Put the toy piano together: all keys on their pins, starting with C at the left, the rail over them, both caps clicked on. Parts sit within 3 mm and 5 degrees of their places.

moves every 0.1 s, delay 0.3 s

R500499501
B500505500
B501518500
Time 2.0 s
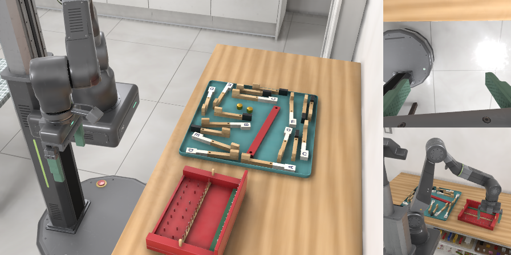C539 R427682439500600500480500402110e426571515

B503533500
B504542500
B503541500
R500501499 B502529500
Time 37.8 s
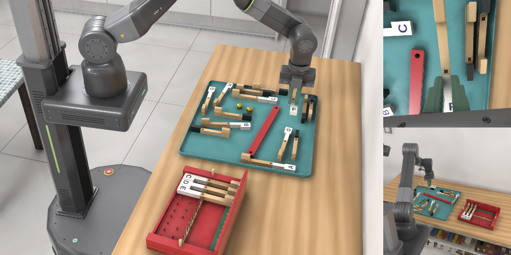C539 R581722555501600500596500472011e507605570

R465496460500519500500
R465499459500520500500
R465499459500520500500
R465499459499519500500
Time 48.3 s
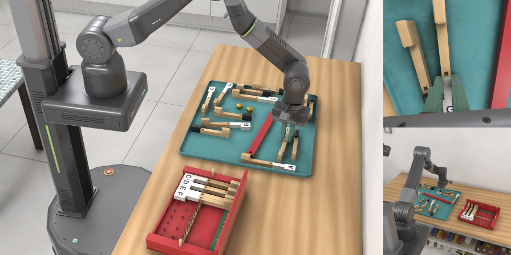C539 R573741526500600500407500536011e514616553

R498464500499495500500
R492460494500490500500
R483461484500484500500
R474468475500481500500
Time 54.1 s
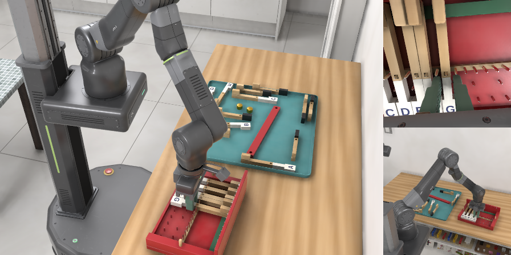C539 R497736453500600500467500406017e476604505

R504464507
R510459514
R520467527500499500500
R530480537500498500500
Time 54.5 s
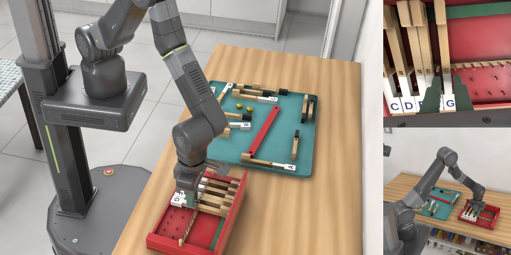C539 R497729453500600500467500406017e473598509

R535491542500498500500
R535497543500498500500
R534499544500498500500
R534500543
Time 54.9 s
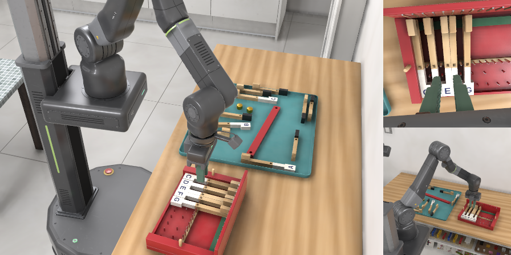C539 R508717466500600500468500405017e475591522

R533507542500498500500
R531516539
R527525534501498499500
R523529528
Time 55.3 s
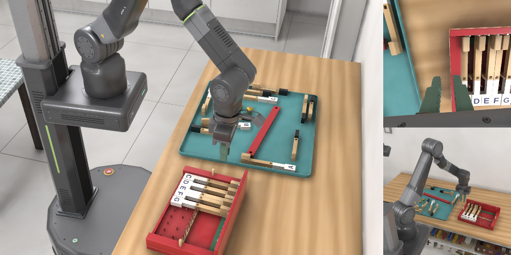C539 R524717484500600500471500404017e483591533

R518523522500499499500
R513512518
R506504510
hold
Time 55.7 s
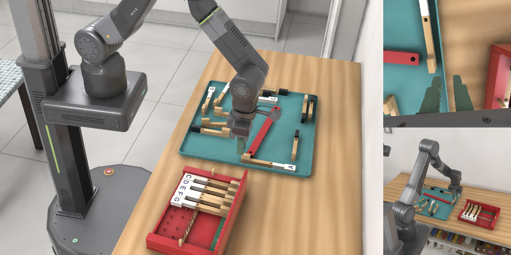C539 R535728498500600500473500404017e494597537

hold
hold
hold
hold
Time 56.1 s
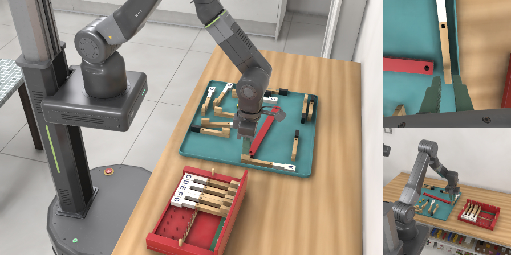C539 R538730502500600500474500404017e495598538

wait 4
R500507500500500500503
R500514500
R500514500
R499510501500499500500
R499505501
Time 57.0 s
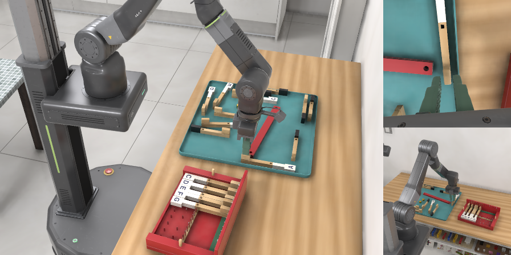C539 R538733501500600500473500404017e497600537

hold
hold
hold
hold
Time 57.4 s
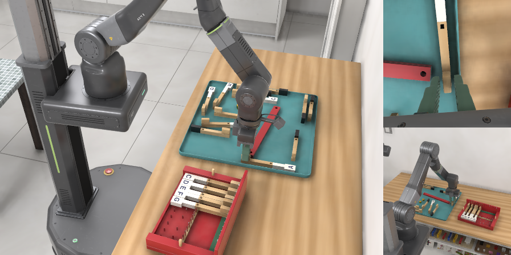C539 R538737502500600500474500403020e498602537

hold
R499499501500500500480
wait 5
R499493500
R499482500
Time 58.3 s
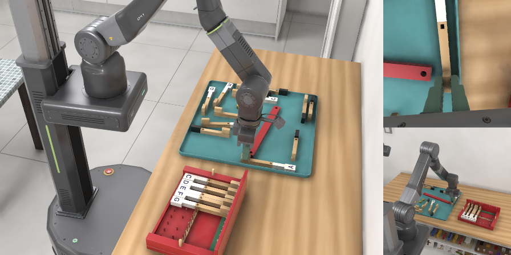C539 R538737502500600500474500403010e498602537

R499474500500502500500
R499472501500506500500
R500474499500512500500
R499477498500519500500
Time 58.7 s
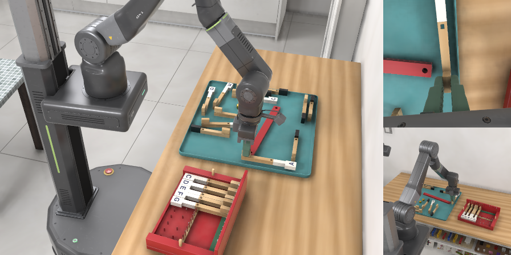C539 R538730501500600500473500404010e495598538

R497479494500526500500
R495479489500531500500
R494481484500533500500
R492484480500533500500
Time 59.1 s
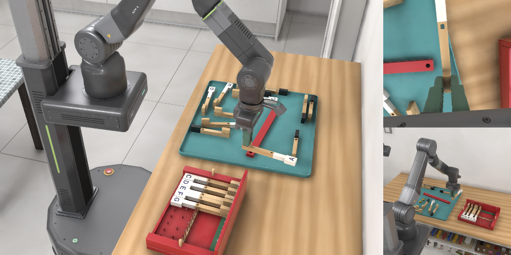C539 R538720500500600500447500415010e489592540

R491488477500533500500
R491491476499533500500
R491495476499533500500
R491497475500534500500
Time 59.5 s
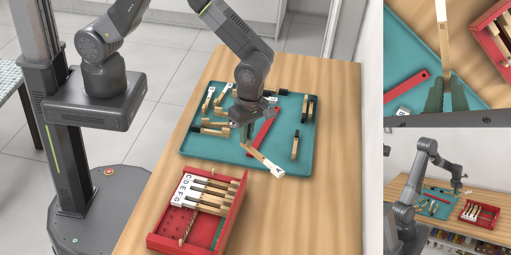C539 R535713491500600500412500452010e485590536

R491498475500534500500
R490500476500533500500
R490501476499533500500
R491501475499533500500
